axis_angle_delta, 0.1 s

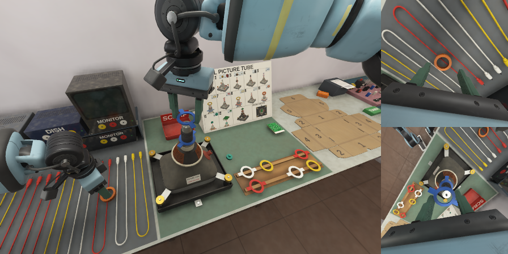R 487 9 313, -1 -1 -100, 35 94 -1, 51. L 413 300 60, 0 1 -100, 67 74 1, 67. Base. Head 0 44. Camera 196 0 556, 72 0 -70, -1 -100 0

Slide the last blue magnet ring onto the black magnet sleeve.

right position: -0.1 0.4 -0.4; rotation: 0.45 0.00 0.89 1.1; gripper: 3.9
left position: 0.0 -0.1 0.0
base: 0.0 0.0 0.0
